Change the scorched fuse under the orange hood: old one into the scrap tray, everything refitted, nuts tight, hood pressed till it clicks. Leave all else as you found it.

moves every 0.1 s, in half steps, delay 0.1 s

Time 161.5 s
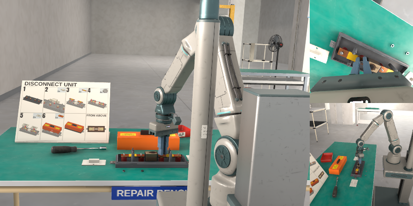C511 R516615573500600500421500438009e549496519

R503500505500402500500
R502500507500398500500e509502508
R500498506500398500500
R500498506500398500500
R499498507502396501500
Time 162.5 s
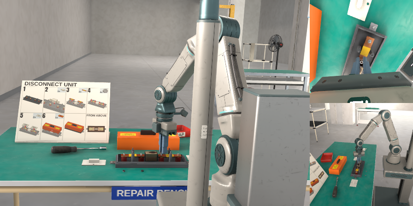C511 R517615575500600500551500414009e555497524

hold
R500494500
R500486500500504500500
R499472492500520500500
R500462482500544500500
R500464469500576500500
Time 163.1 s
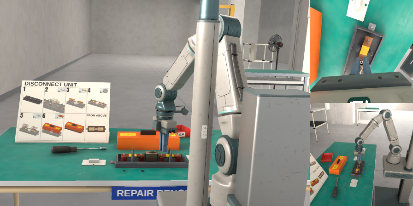C511 R516612575500600500546500411009e556496521

R502478460500602500500
R502490454498616499500
R502498452498620499500
R502500452500622500500
R502500454500622500500
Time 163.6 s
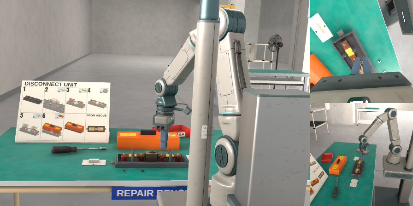C511 R517607564500600500460500408009e556492510

R502504454499620502500
R502514454497616500500
R501542462498598499500
R500568472500572500500
R500574484500540500500
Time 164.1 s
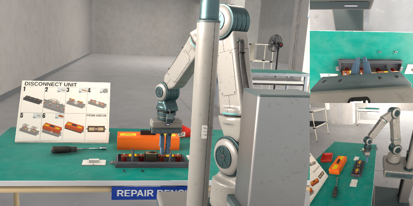C511 R517610553500600500401500487009e556491504

R501562496
R500540500
R500522500
R501510498
R500506500
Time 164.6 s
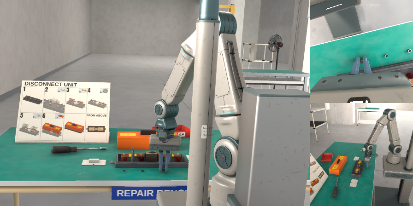C511 R517624551500600500400500505009e549494513

hold
R500500500
hold
hold
R500500500500502500510
R500500500500502500507
